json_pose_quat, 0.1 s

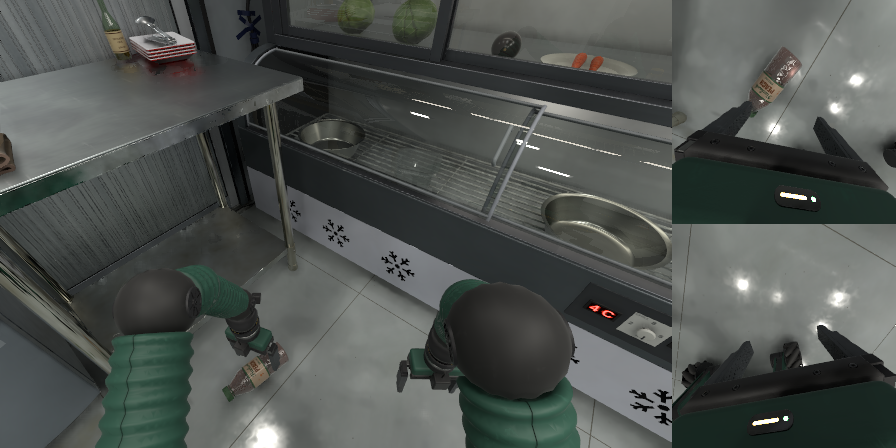R 400 -206 291, 0 0 -100, 0 -100 0, 110. L 498 228 209, -1 0 -100, -35 -94 0, 107. Base. Camera 116 2 1067, 74 1 -67, 2 -100 0
{"right": {"position": [0.400, -0.206, 0.291], "rotation": [0.000, -1.000, 0.000, 0.001], "gripper": 0.110}, "left": {"position": [0.498, 0.228, 0.209], "rotation": [0.001, 0.984, -0.175, -0.004], "gripper": 0.107}, "base": [0.000, 0.000, 0.000]}

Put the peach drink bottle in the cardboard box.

{"left": {"position": [0.512, 0.242, 0.186], "rotation": [0.000, 0.969, -0.248, 0.000]}}
